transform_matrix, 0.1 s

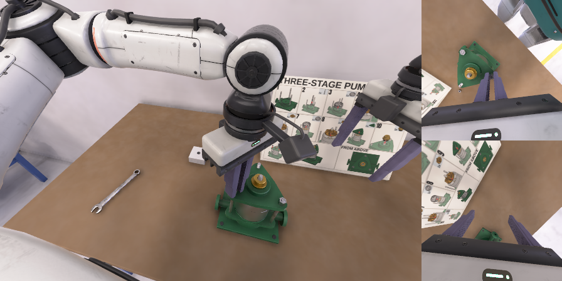R 522 -201 179, 0 1 -100, -84 -55 0, 100. L 349 52 161, 0 0 -100, -84 55 0, 12. Base. Head 21 43. Camera 148 30 480, 69 26 -68, 36 -93 0
right matrix: 0.550 -0.835 0.000 0.522 -0.835 -0.550 0.005 -0.201 -0.005 -0.003 -1.000 0.179; gripper: 0.100
left matrix: -0.548 -0.836 -0.003 0.349 -0.836 0.548 0.001 0.052 0.001 0.003 -1.000 0.161; gripper: 0.012
base: 0.000 0.000 0.000
head: 0.366 0.743

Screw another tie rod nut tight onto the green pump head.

left matrix: -0.550 -0.835 -0.003 0.349 -0.835 0.550 0.001 0.052 0.001 0.003 -1.000 0.158; gripper: 0.000
